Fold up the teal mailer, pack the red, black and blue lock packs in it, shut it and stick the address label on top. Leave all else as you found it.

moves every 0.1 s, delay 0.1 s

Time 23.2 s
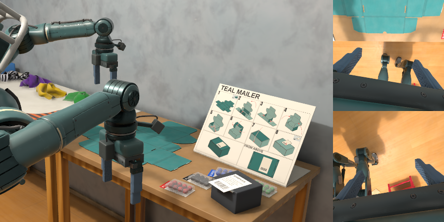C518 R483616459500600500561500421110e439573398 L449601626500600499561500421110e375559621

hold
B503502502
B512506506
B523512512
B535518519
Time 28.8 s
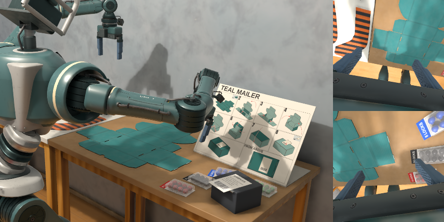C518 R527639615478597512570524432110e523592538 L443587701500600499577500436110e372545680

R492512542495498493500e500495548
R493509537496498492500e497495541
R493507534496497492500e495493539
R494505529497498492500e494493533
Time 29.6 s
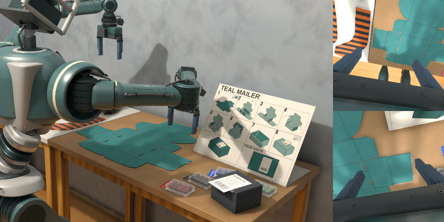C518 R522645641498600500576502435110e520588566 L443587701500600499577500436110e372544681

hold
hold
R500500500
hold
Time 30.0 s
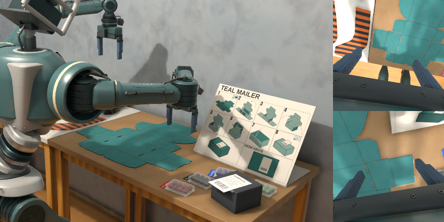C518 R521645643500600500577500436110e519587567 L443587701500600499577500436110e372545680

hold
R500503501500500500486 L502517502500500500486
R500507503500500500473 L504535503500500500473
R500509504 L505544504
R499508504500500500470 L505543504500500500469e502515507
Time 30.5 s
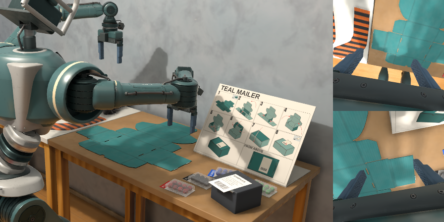C518 R521647644500600500577500436094e519589569 L444597702500600499577500436095e372550683

R499507503 L505542503e503514506
R500508504500500499474 L505542504500500500474e504516506
R501509504 L505543504e505518506
R500509504500500500479 L505543504500500499478e507518506
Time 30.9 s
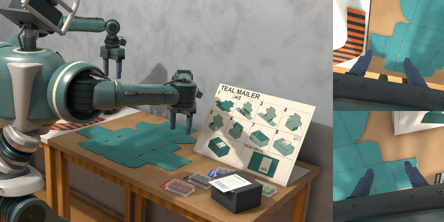C518 R521650645500600500577499436058e518590570 L446614704499600499577500436059e374556686

R499508504 L505542504
R499508504501500500482 L505542503500500500481
R500508504 L506543504
R500508503500501500481 L506542504501501500481
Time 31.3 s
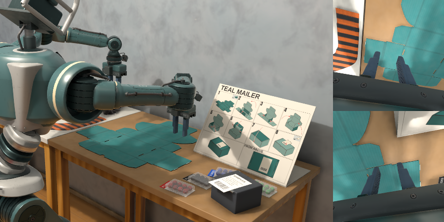C518 R521654647500600500577500436029e517592572 L448633705499600499577500436029e377565688

R500508503 L505542504e510518501
R500508503500500500481 L504542504500500499481e510520501
R500508504 L505542503e511521500
R499508504 L505540503
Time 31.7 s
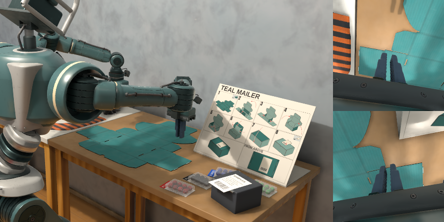C518 R521657648500600500576500435000e516593573 L450650707500600500577500436000e382574688

L503524502
hold
L500500500
R500500500
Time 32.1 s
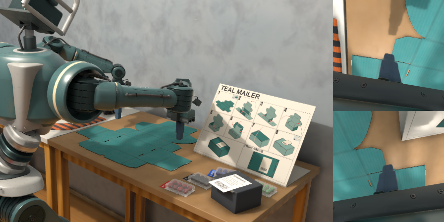C518 R520659649500600500576500436000e516594574 L451659708500600500576500436000e384577688

R501504500 L500504501
R502524498 L499522501
R503542497 L498540501
R501538498 L499536500
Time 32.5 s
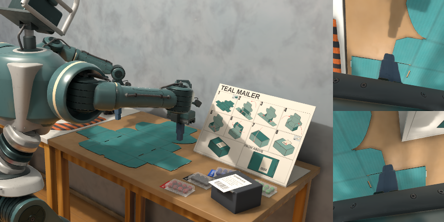C518 R521665648500600500576500436000e515598574 L451665708500600500577500436000e385583688

R499519502 L502518499
R496504504 L505504497
R495500504 L505500495
R496495503 L504495496
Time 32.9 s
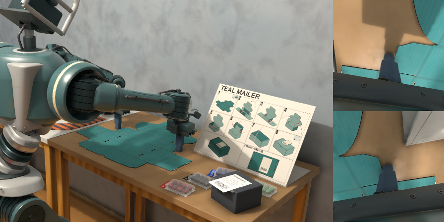C518 R520672649500600500576500436000e514600576 L451672707500600500577500436000e387586687

R497489502e501497500 L502489497e501491500
R496484503e502492501 L503484497
R495483504 L505483495
R493483506 L507484494
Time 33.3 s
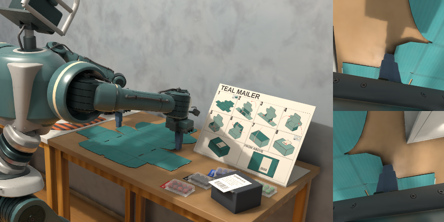C518 R520669649501600500576499435000e514599576 L452668707500600500577501436000e387583687

R493484506 L507485494
R499492501 L500492499
R506502495 L493501505
R510513491 L490513509
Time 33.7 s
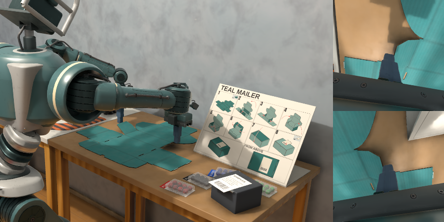C518 R519664650500600500577500436000e515596576 L453663706500600500576500436000e386580687

R508521492 L492521507
R503520498 L498521502
R497514503 L503513498e507504498
R495505505 L505505496
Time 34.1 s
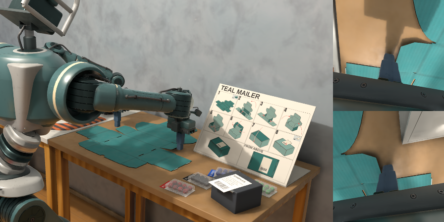C518 R521671648500600500576500436000e514600575 L451671708500600500577500436000e386584687

R496500503501500501500 L504499497500500499500
R496493504505500506500 L504494496495500494500
R494488505510500511500 L506488494490500489500
R491485508513500514500 L509485492487500486500
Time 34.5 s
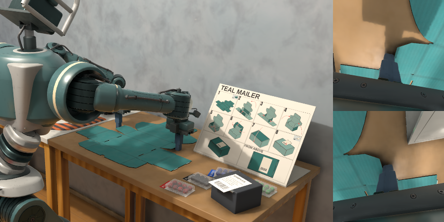C518 R520670650495600505576507436000e515600573 L452670706506600495576493436000e383584688

R488484511513500514500 L512484489487500486500
R484483514511500512500 L515484486490501488500
R481486516508500509500 L518486483492501491500
R480490517 L520490483
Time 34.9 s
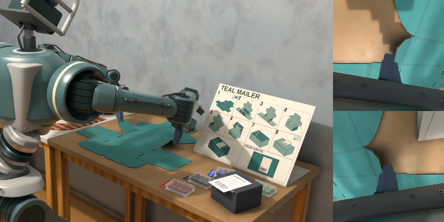C518 R515663654477595520573531439000e517601569 L457663702523595480573469438000e377586690

R480492517501500502500 L520492483
R480497517 L520498483e517497495
R482503516 L519503483e517498494
R483509516 L517509484
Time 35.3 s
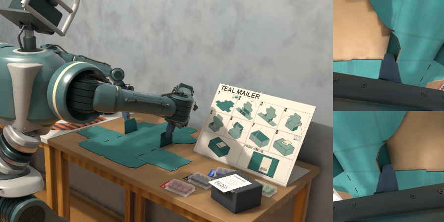C518 R506661661474594522572534439000e514601575 L466661695526594478572466439000e384586688

R485514514 L515513486
R487517511 L512517489
R491517508 L510517492
R494514505 L507514494
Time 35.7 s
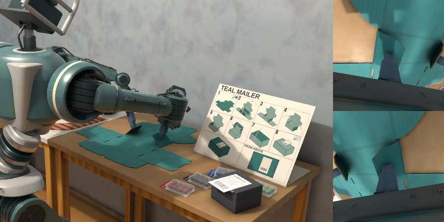C518 R500666666474594522572534439000e510604580 L472666690526594478572466439000e389589686

R496510504 L505510496500500499500
R497505502
L501502499
hold
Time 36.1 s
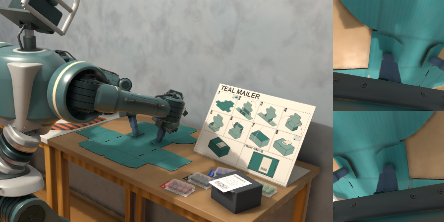C518 R498670667474594522572534439000e509605581 L473669689526594478572466439000e391591685

R501497499 L499497501
R507477494 L493476506
R513456487 L485456512
R519451475 L473451515
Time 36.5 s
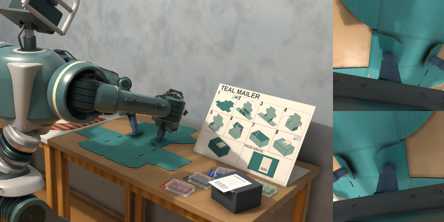C518 R500664666474594522571534439000e512601578 L472663690526594478572466439000e386586687

R518463463 L461464514e459472512
R513483451 L449484507500500501500
R503498442499499499500 L442498496501500502500
R490508440496499496500 L442507482503500505500
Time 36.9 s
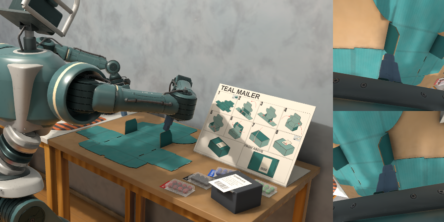C518 R507651649475594522572534439000e521597558 L454651694526594479572466439000e366578692

R480512441492500492500e507493458 L445511473506500508500e462486501
R472513445490500490500 L450513465509500511500e475485499
R468514447489500488500 L453513460510500512500e487486498
R465515449488500488500 L455514459511500513500e497490498
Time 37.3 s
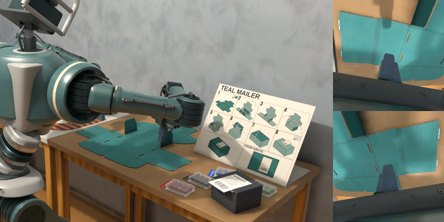C518 R498655625486598513575519437000e523595544 L431655681514598488575482437000e354572691

R467513453488500488500 L457513462510500513500e499500500
R480508470493500492500 L473507476506500508500e499505501
R492503489497500497500 L490503491502500503500
hold
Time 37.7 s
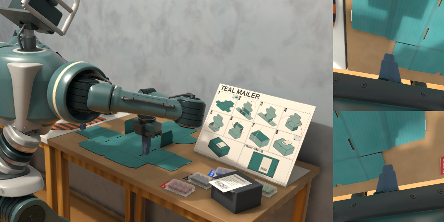C518 R488660609501600501576500435000e523595542 L417659668501600500577500436000e353572691

hold
hold
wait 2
L500500499
hold
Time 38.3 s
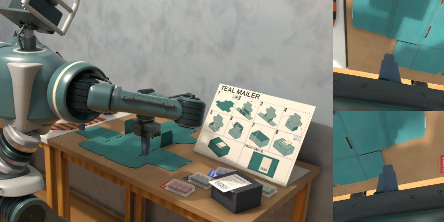C518 R488660609500600500576500435000e523595543 L418660668500600500576500436000e354572691

hold
hold
R501522499 L500522500
R502541499 L499541499
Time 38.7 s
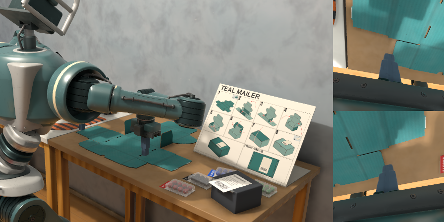C518 R488662609501600501576500435000e523596543 L418662668500600500576500436000e355574692

R501537500 L499537498e508527502
R499517502 L502517498e503517501
R496504503 L504504497e504508500
R495500504 L505500496
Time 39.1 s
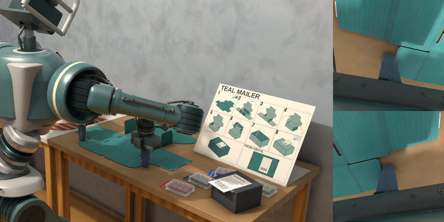C518 R488672609501600500576500435000e522601544 L418672667500600500577500436000e357581692

R495496504 L504496496
R497490502 L503490497
R496484503 L504484497
R494483504 L505482496
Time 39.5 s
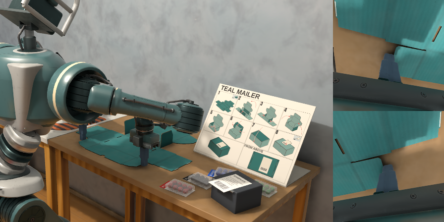C518 R487670610501600500576499435000e522600545 L419670667499600500577501436000e358581692

R493483506 L506483494
R493485506 L507485494
R499491501 L501492499
R506501495 L494501505
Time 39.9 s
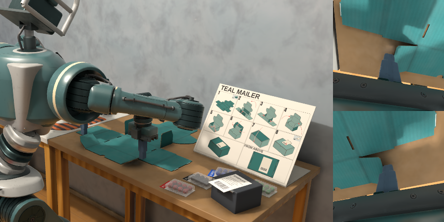C518 R485664611501600500576499435000e522598547 L420663665499600500577501436000e358578692

R509513492 L490513508
R508521493 L492521507
R502520498 L497520502
R497513503 L503513498e510504500
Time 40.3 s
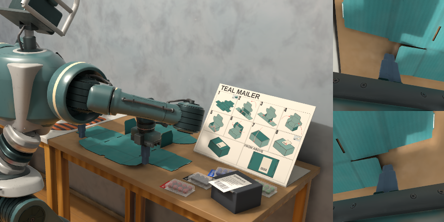C518 R488670608500600500576500435000e522599543 L417669668500600500576500436000e355580692

R496505505 L505505496
R496500504501500501500 L505500497499500499500
R495494503505500506500 L504494496495500494500
R493488505510500512500 L506488494490500489500
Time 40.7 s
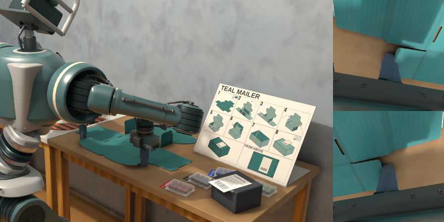C518 R487671610499600501576501435000e522601544 L419671667501600499577499436000e357581692

R490484508513500514500 L509484491487500486500
R488483511513500514500 L512483489487500485500
R484484514511499512500 L515484486490500487500
R481485516508499510500 L518485483492500490500
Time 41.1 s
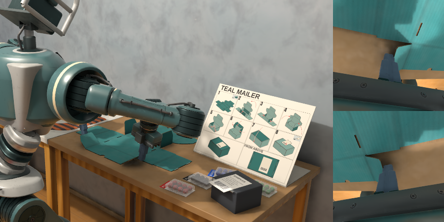C518 R484665613481597517574526437000e522600535 L422664664520596483574474438000e346582691

R481489517504500505500 L520489483
R481492517 L520492483e522495503
R480498517 L520498483
R481503517 L519503484
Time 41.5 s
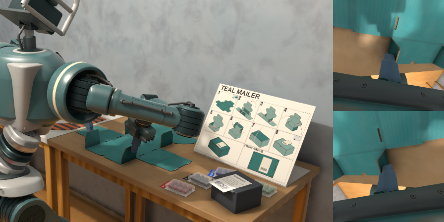C518 R475661619474594522572534439000e522601539 L430660657526594478572466440000e349582692

R482509516 L517509485
R485513514e497507521 L515513486
R488516511 L512516489
R491517508 L510517492
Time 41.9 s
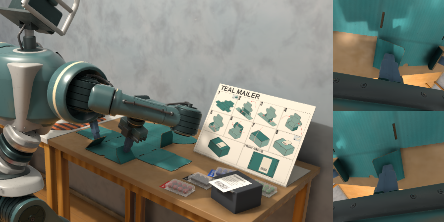C518 R468665626474594522572534439000e521604548 L438664651526594479572466440000e359584692

R494514505 L507514494
R496510504 L505510496
R497505502
L501502499
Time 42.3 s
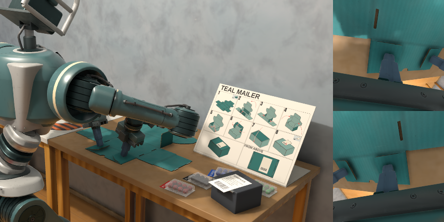C518 R466670628474594522572534439000e520607553 L440669649526594479572466440000e365587692

hold
R500498500500500501510 L500498500
R504480500500500501508 L497488502
R508463500500500500521 L495477504500500500510e490485502
R507465506 L493472505504500501507e491478501
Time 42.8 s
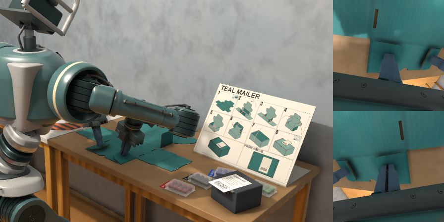C518 R466667628474594522572534439006e520605552 L440668649526594478572466440000e364586692

R505479513500500500527 L492473505508500502507e498478499
R504489517499500499500 L491478504512499504500e506477498
R504492518499500498524 L492481503515498505508e514479497
R505497518497500496500 L493485502516498505500e519481496
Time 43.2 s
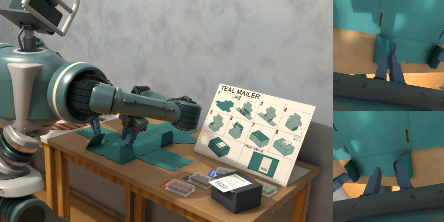C518 R469656633475595521572533439041e520600557 L436656651522597491574477437012e365575692

R506501519495500495521 L493487502515498505507e521482494
R507504520494500493500 L491489501513499505500
R507506520493500492521 L489492499511499504507
R508507520493500491500 L488497497507499502500
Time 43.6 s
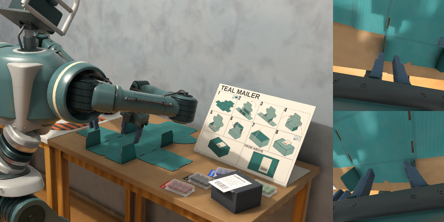C518 R471657641483598514575522437071e517598569 L433650651515598512576496436024e372568690

R508509520492500491521 L487503494502500501507
R508509520492500490500 L487506493
R507509519493500490500 L487506493
R505506512496500494500 L491504496500500500500
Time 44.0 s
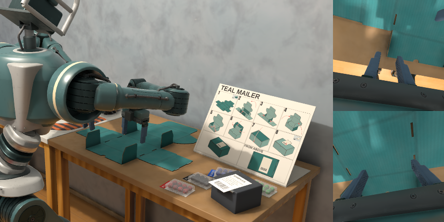C518 R474660649495600504576507436096e512597580 L428651649513598516577500436034e372569690

R502502505498500498500
hold
hold
hold
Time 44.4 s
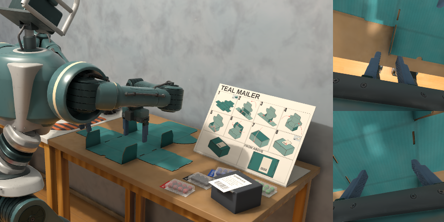C518 R475661652500600500577500436096e509597585 L426652648513598516577500436034e371570690

hold
R501518499 L504512500500500500497
R502534499 L507524501500499500500
R502536499500499500500 L507525502500499500497
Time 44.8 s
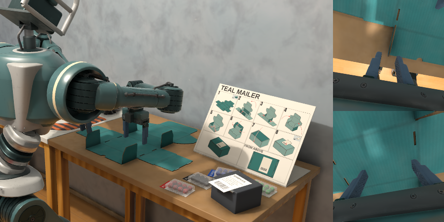C518 R475666652500600500577500436096e509598585 L427655648513598516577500436031e372571690

R501524500 L504518502
R500512500 L501509501500500500497
hold
L501501501500500500497
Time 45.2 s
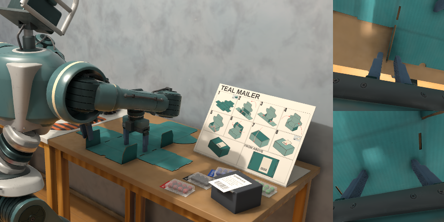C518 R476672652500600501577500436095e508602585 L428662649513598516577500436025e375576690

hold
L501500501500500500497
L501500501
L501500501500500500497
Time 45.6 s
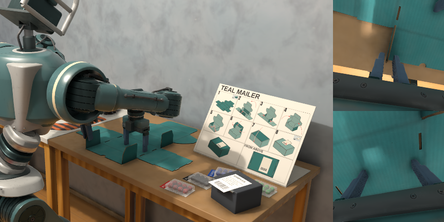C518 R476672652500600501577500436095e508602585 L428662649513598516577500437019e375576690

hold
L500500501499500500497
hold
L501501501500500500497
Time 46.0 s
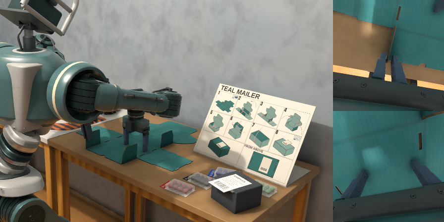C518 R476672652500600501577500436095e508602585 L428662649513598516577500437013e375576690

L501501500e502496500
L501501500500500501497
hold
L501500501500500500497
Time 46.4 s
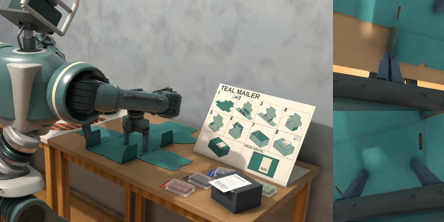C518 R476672652500600501577500436095e508602585 L428662649513598516577500437003e376576690

hold
hold
L501500501500500500508
hold
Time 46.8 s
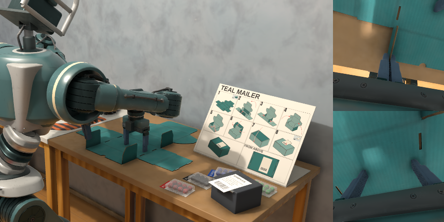C518 R476672652500600501577500436095e508602585 L428662649513598516577500437002e376576690

L501500501499500500500
L504496504497500502500
L507491508494500505500
L512486513491500508500
